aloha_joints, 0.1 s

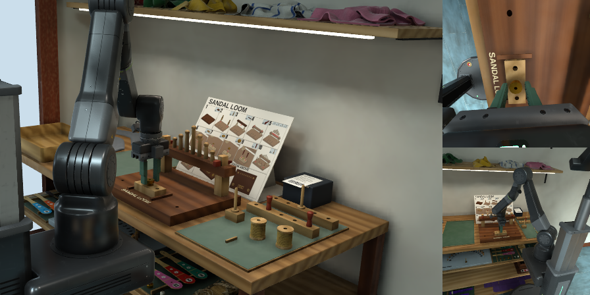R joints -44 40 99 0 41 -49, 421 254 77, 0 0 -100, 100 4 0, 36. Torso joints 480. Base. Camera -524 -1056 626, 66 70 -26, 73 -68 5
[-0.761, 0.690, 1.729, -0.001, 0.722, -0.847, 0.33, 0.480, 0.000, 0.000, 0.000]

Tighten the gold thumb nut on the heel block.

[-0.762, 0.690, 1.733, -0.006, 0.715, -1.329, 0.33, 0.480, 0.000, 0.000, 0.000]
